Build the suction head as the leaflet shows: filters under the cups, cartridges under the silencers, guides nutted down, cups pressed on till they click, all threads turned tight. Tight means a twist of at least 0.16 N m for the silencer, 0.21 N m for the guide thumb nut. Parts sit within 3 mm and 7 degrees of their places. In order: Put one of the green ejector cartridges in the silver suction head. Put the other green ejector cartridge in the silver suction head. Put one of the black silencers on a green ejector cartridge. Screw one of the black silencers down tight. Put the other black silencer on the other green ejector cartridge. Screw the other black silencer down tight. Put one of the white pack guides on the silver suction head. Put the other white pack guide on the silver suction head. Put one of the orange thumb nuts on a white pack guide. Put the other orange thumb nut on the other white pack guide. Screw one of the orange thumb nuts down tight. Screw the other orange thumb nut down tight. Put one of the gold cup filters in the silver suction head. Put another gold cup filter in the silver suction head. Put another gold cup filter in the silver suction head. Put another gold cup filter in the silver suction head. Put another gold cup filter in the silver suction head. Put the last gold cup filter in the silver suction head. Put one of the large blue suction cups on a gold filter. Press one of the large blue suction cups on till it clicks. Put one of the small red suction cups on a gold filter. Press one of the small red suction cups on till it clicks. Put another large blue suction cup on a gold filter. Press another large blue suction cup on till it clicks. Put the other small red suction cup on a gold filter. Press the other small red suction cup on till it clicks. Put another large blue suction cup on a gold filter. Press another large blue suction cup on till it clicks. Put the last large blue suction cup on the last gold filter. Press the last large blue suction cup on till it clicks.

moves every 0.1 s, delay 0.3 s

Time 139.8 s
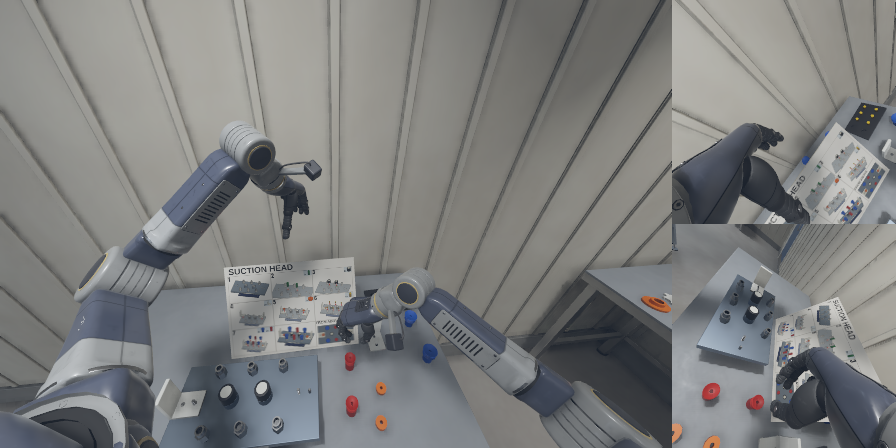C532 R513639333504600501404503527023t515528625i523566626m506565625r490540566l478539560e592604278 L474574371500600500476500403096t515512623i521394624m504394625r487393622l472396602e412569315

Lr500501500
Li501500500m501500500r500518501l500505503
Li502500500r501548490l503533506
Li502500500m502500500r502562461l507560489
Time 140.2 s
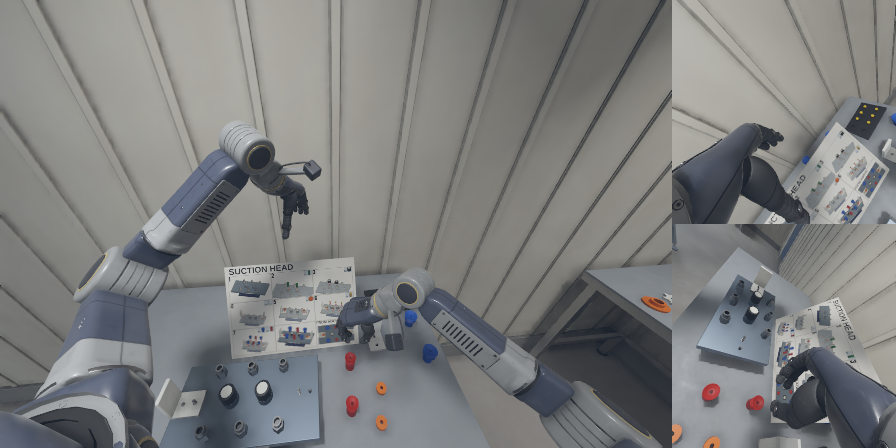C532 R513639333504600501404503527023t515528625i523566626m506565625r490540566l478539560e593604278 L474574371500600500476500403096t515512623i521394624m504394625r487393622l472396602e413569315

Lr502542450l507556460
Lr501516459l502528455
Lr501502485l500503472
Ll500499493
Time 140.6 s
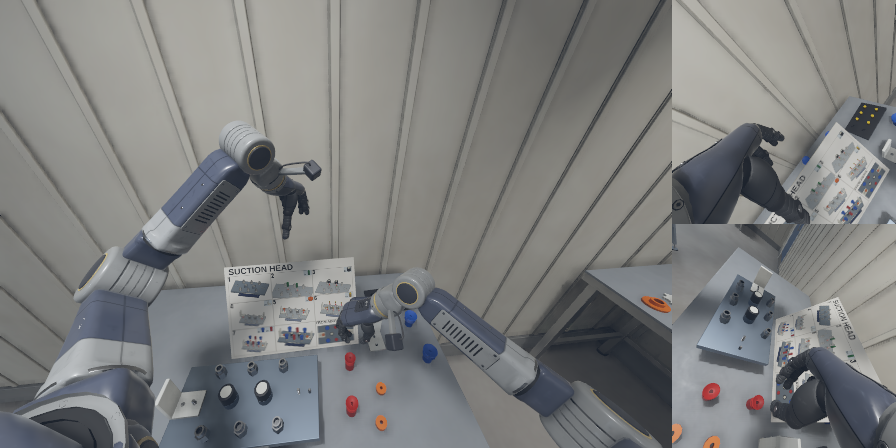C532 R513639333504600501404503527023t515528625i523566626m506565625r490540566l478539560e593604278 L474574371500600500476500403096t515512623i523395624m506394625r489454596l477447601e413569315

R502499498 L502500499t500497501i501506501m500503500r500500497l501500496
R510498495500502500500 L507508498500499500500t500489501i501515501m500512500
R520497491500504500500 L513518497500497500500t500488501i500514501m500512500
R534496486500506501500 L522529497500496500500t500488500i500511500m500512500
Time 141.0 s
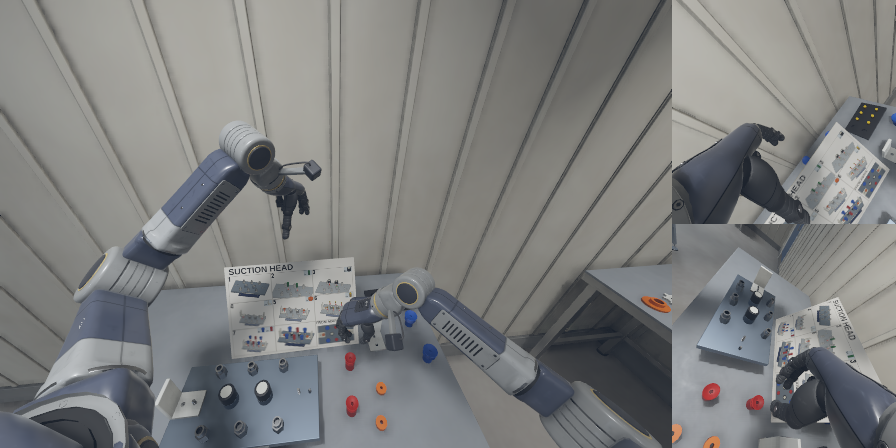C532 R513639333504600501404503527023t515528625i523566626m506565625r490540566l478539560e593604278 L474574371500600500476500403096t515512623i523395624m506394625r490460570l478461563e413569315

R545495483500508501500 L529538497500495500500t500489500i500511500m500512500
R550494481500509501500e526507462 L532542496500494500500t500487500i500511500m500512500e516519506
R551494480500509501500e524505460 L532543496501494500500t500487500i500511500m500512500e517517505
R550494480500509500500e519505459 L531543497501494500500t500489500i500512500m500512500
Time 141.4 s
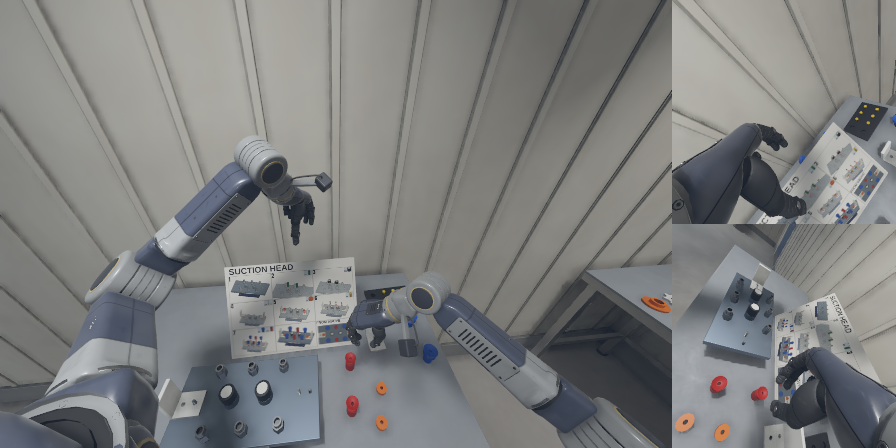C532 R524638329503600501406502534023t515528625i523566626m506565625r490540566l478539560e601608267 L481585371500600499480499402072t515498624i524412626m506409625r490460567l479461560e417576317

R549494481499509500500e515505460 L530543497500494500500t500490500i500507500m500512500
R548495481499509500500e512504461 L529543497500494500500t500491500i500506500m500505500
R549495481499509500500e509503462 L530544497500494500500t500497500m500505500
R549494481499509501500e507502464 L530543497501494500500t500497500i500503500
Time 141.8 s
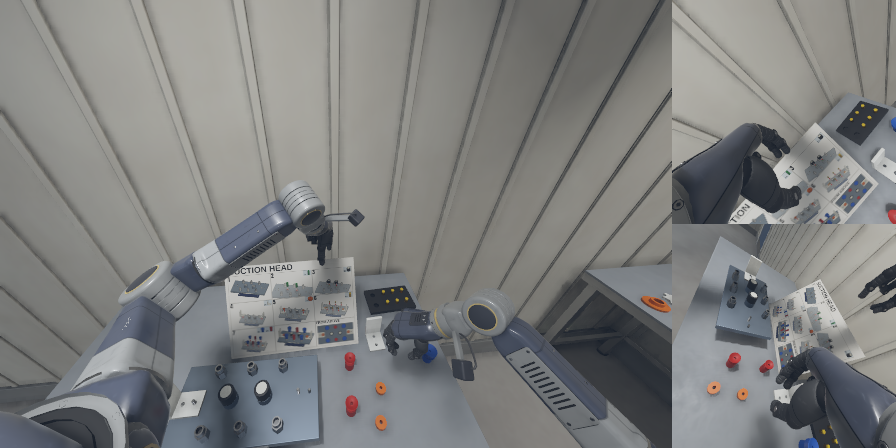C532 R546635321502600502412501547023t515528625i523566626m506565625r490540566l478539560e610611248 L495604370500600500490500401042t515483624i524427626m506425625r490460567l479461560e425584319

R549494481500509501500e504501466 L530543497501494500500t500497499i500503499m500503499r500500499
R549494481500509500500e503499468 L530543497500494500500t501487497i499507498m500506498r500500497l500500498
R547494481499509500500 L530543497500494500500t500499500i500499500m501500500r500499500l500500499
R538495485499508500500 L529543497501494500500i500497501m500499501r500500501
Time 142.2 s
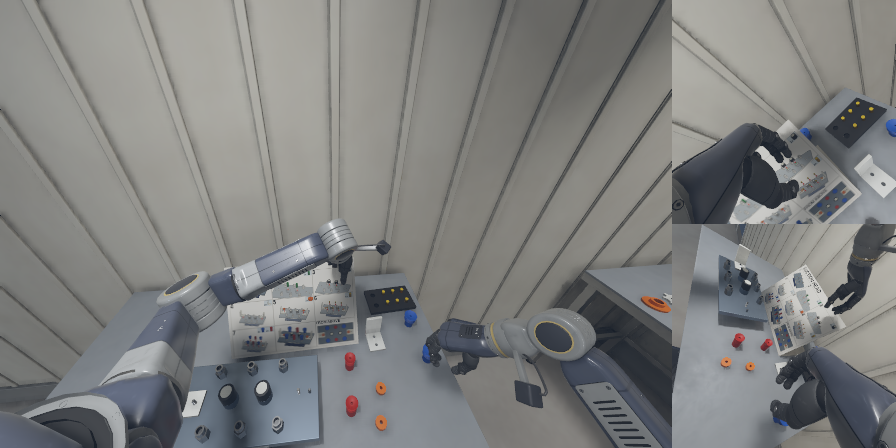C532 R565633314501600501418500558023t515528625i523566626m506565625r490540566l478539560e612612235 L507621370500600500498500400031t515477625i524431626m506431625r490460567l479461560e433590320

R527496489499505500500 L529543498501494499500r500500501l500500501
R513498494 L528544498500494499500i500499500e534511495
R503499498500501500500 L526543497500494500500e534509494
L517536498501496500500e526509493
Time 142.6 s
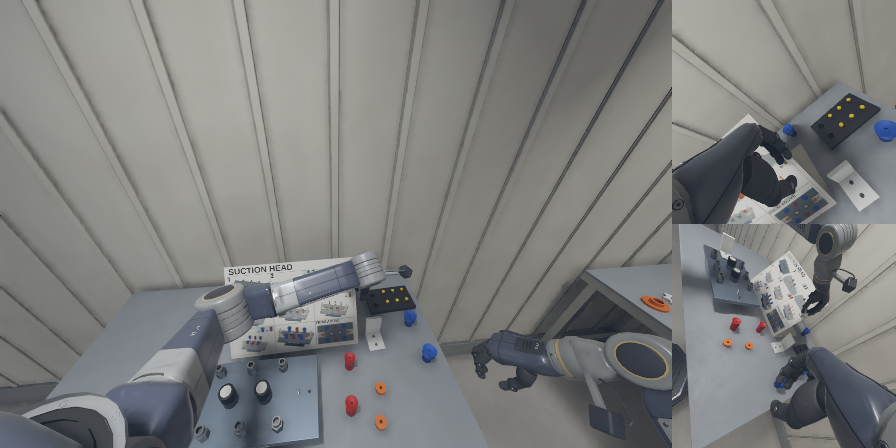C532 R586631306500600501427499569023t515528625i523566626m506565625r490540566l478539560e612612221 L522643369499600500508500400027t515474624i524432625m506432625r490460566l479461559e450599319

L508527499501497499500e515508494
R498499499500500499500 L502515499
hold
hold
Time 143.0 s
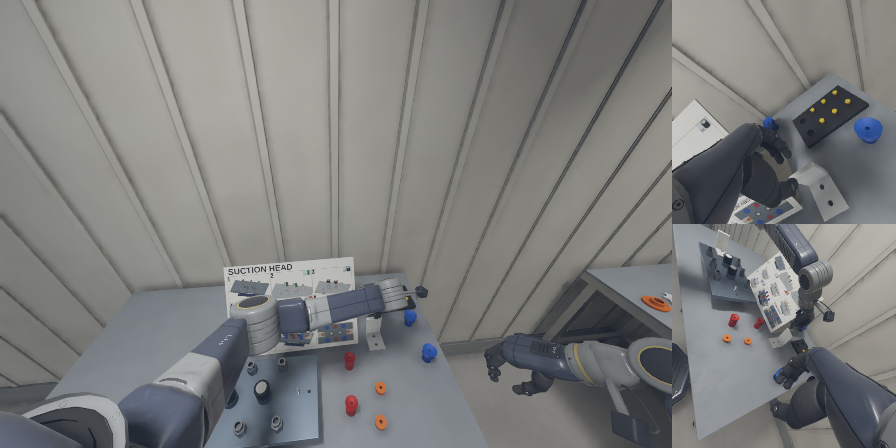C532 R589630305499600500428499570023t515528625i523566626m506565625r490540566l478539560e612612220 L532661368499600500516500401028t515475624i524432625m506432625r490460566l478461559e461603316

hold
hold
L499499499
hold
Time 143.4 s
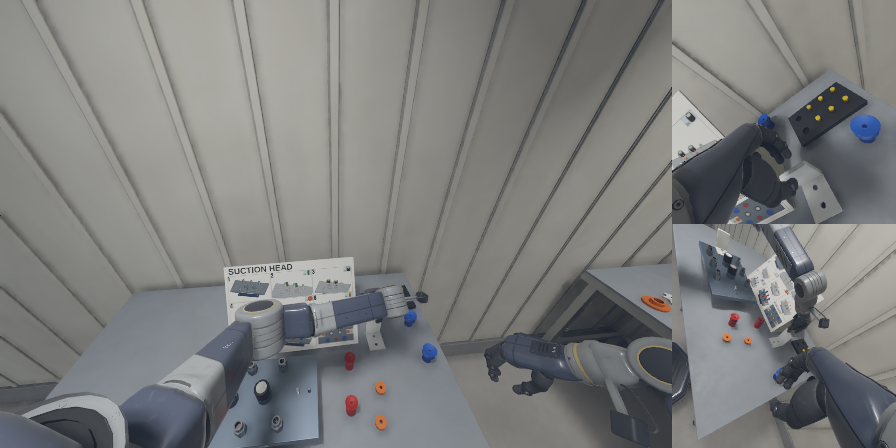C532 R589630305500600500428500570023t515528625i523566626m506565625r490540566l478539560e613612220 L533663369500600500517500401028t515475624i524432625m506432625r490460566l478461559e462603316

R497500499 L498498498
hold
hold
hold
L498501501t500498500i500502500m500502500
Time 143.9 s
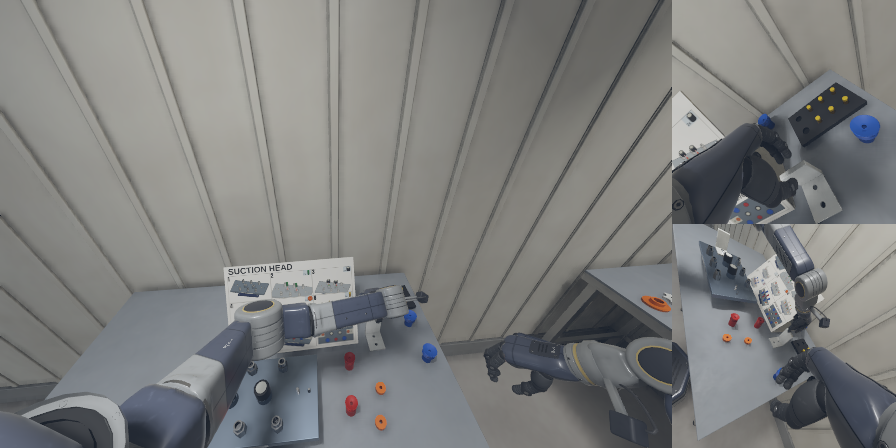C532 R589630305500600500428500570023t515528625i523566626m506565625r490540566l478539560e612612220 L533663368500600500516500401028t515475624i524432625m506432625r490460566l478461559e462603316

L498506502t500493499i500503500m500503499r500500499
L498518501t500498500i500502500m500501500r500499500
L499528499500501500500
L499521498
R499499499
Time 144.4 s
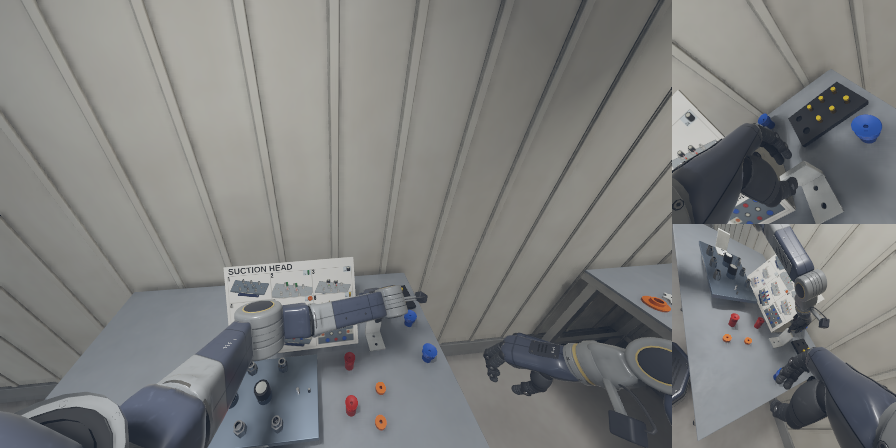C532 R589630305500600500428500570023t515528625i523566626m506565625r490540566l478539560e612612220 L532665369500600500517500401022t515471624i524434625m506434625r490460566l478461559e462604315

hold
Lr500501500
Lt500497500i500504500m500504500
L498499500500499500500t500496500i500505500m500505500
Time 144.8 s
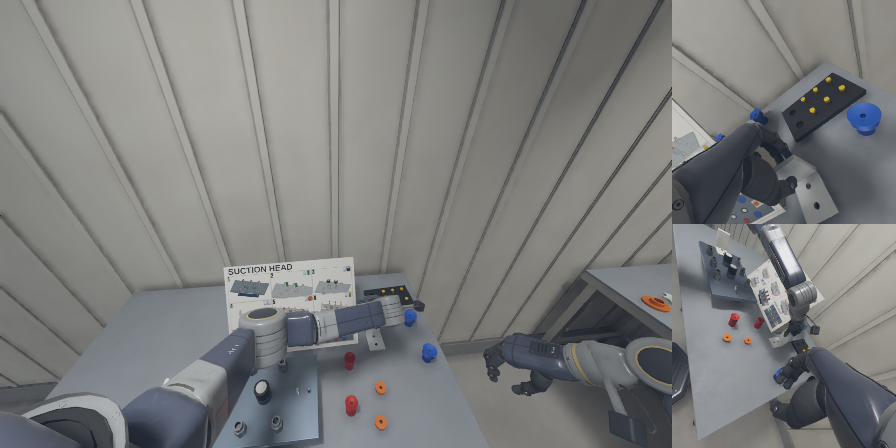C532 R589630305500600500428500570023t515528625i523566626m506565625r490540566l478539560e612612220 L532672369500600500516500401023t515472624i524434625m506434625r490459566l478461560e463606314

Lt500496500i500505500m500505500
L499499499t500496500i500505500m500505500
L499499499500501500500t500496500i500505500m500505500
Lt500496500i500505500m500505500
Lt500496500i500505500m500505500
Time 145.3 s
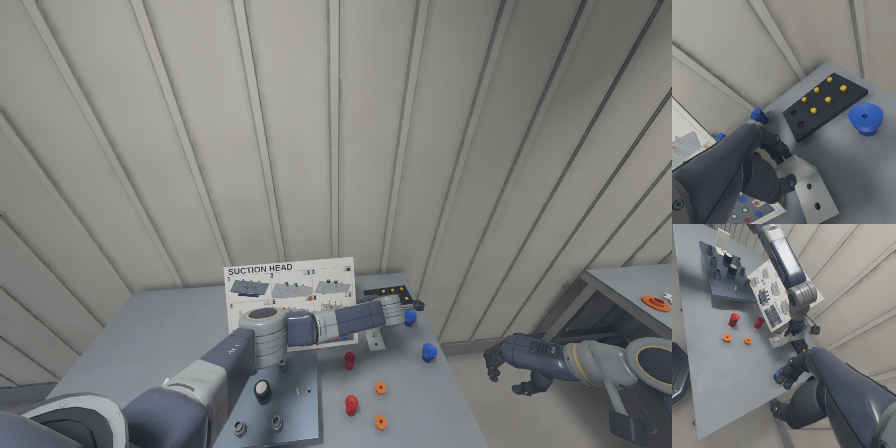C532 R589630305500600500428500570023t515528625i523566626m506565625r490540566l478539560e612612220 L532672369500600500517500401014t515468624i524439625m506439625r490460566l478461560e464606314

Lt500498500i500502500m500506500
L499498498t500496499i499502499m500502499
L498489498t501491497i499504498m500503497r500499498l501500498
L497479497500502500500t501486495i499505497m500504496r500500497e492493505
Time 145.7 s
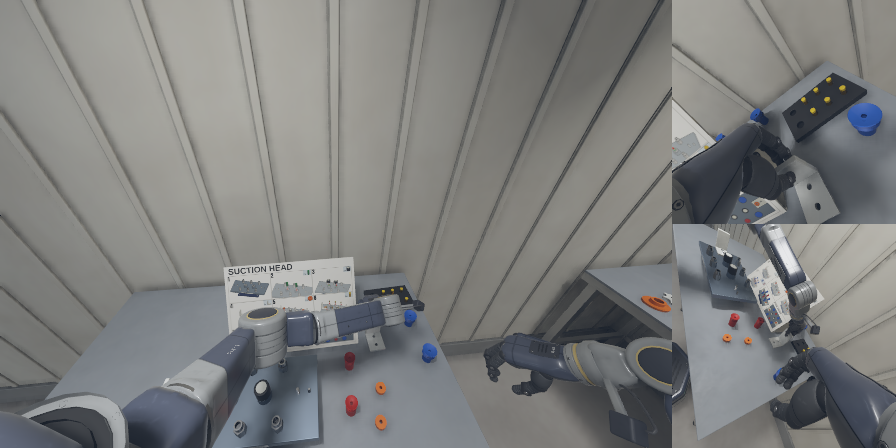C532 R589630305500600500428500570023t515528625i523566626m506565625r490540566l478539560e612612220 L532672369500600500516500401006t515465625i524444626m506444626r490460566l478461560e463606314

L493474493500508499500t501488496i499505498r500500497l501499497e480493506
L489475488500515500500t501488496i499506498m499506498r500500497e469497504
L485479484500518500500i499507498r500500497l501500498e464499502
L482483482500518500500r500500497l500500498
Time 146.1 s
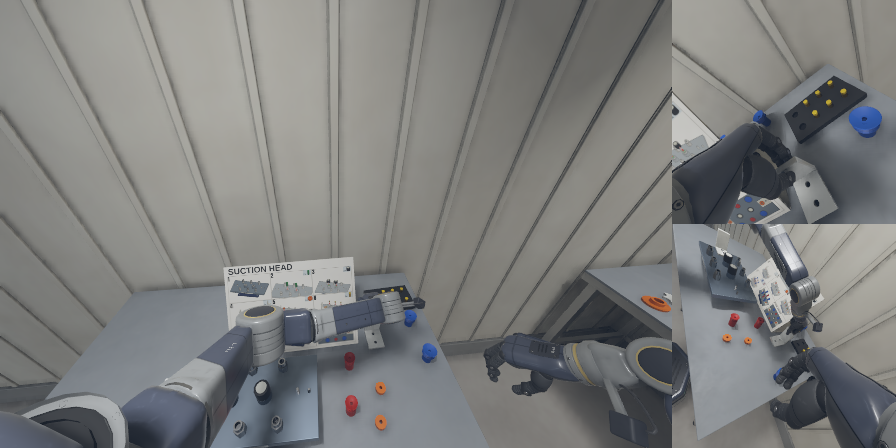C532 R589630305500600500428500570023t515528625i523566626m506565625r490540566l478539560e612612220 L532668368500600500515500401005t515464624i524444625m506444625r490460564l479461558e461605315

L481487480500519500500
L481490478500519500500m500506497r500500497l500500498
L481491478500518500500
L481491478499518500500r500499497l500499498e466496492
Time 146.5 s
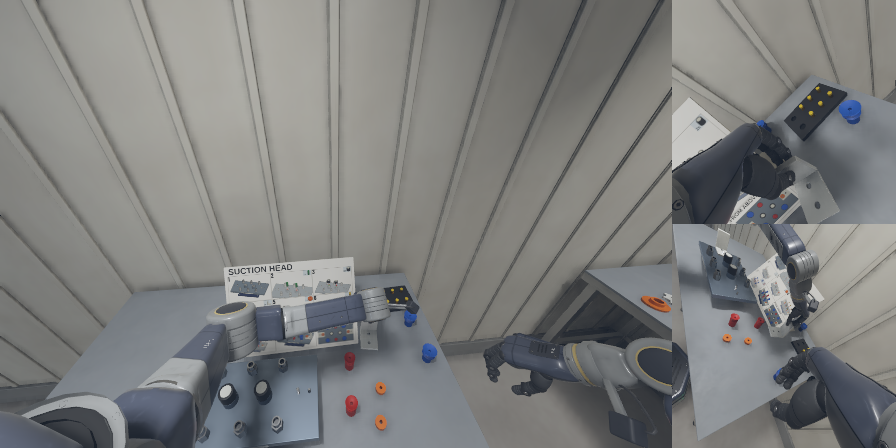C532 R589631305500600500428500570023t515528625i523566626m506565625r490540566l478539560e612612220 L525658361500600500486500401004t515464624i524445625m506444625r490460561l479460555e442605315

L481491478499518500500e466492492
L480491479499518500500e467491491
L481491479500518500500r500499499l500499499e468491490
L481490479500519500500e469488490
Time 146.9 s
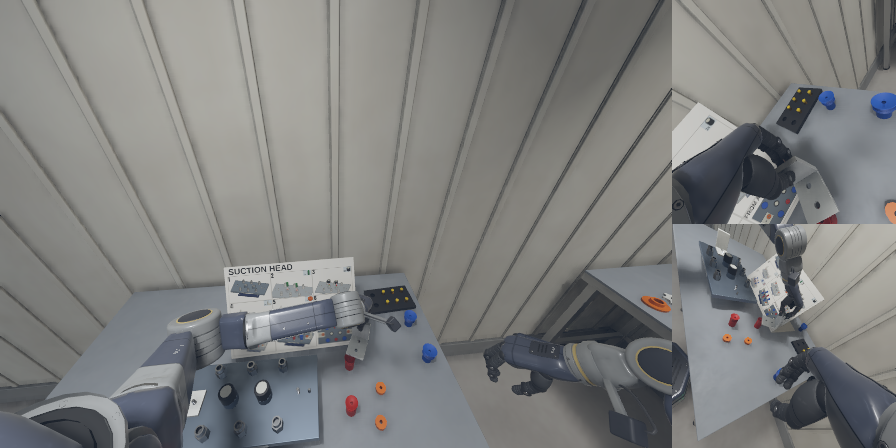C532 R589631305500600500428500570023t515528625i523566626m506565625r490540566l478539560e612612220 L518655353500600500462500408004t515464624i524445625m506445625r490460558l479460553e430605312

L481491478499519500500e469486489
L480491478499518500500r499498499e472483489
L481491478500518500500e472481489
L481491478500518500500
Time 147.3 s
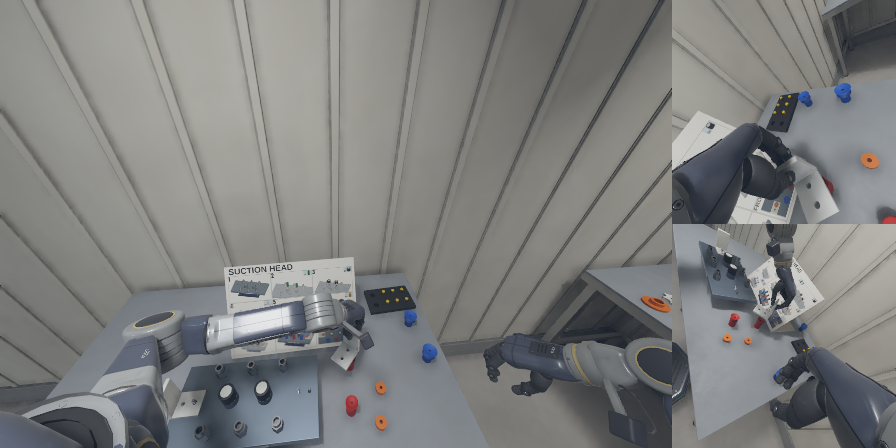C532 R589631305500600500428500570023t515528625i523566626m506565625r490540566l478539560e613612220 L509650342500600501435500424004t515464624i524445625m506445625r490459556l478458551e412599306

L481491479499518500500
L481491479499518500500
L481492478500518500500
L481492478500519500500
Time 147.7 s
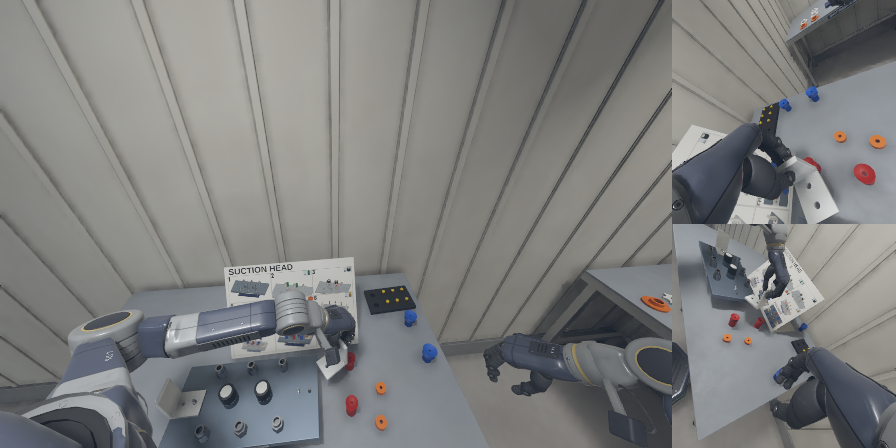C532 R589631305500600500428500570023t515528625i523566626m506565625r490540566l478539560e613612220 L501647333500600500416500445004t515464624i524445625m506445625r490457556l478458551e401590300

L481493478499519500500
L481496479499518500500
L485503483500514500500
L490509488500509501500
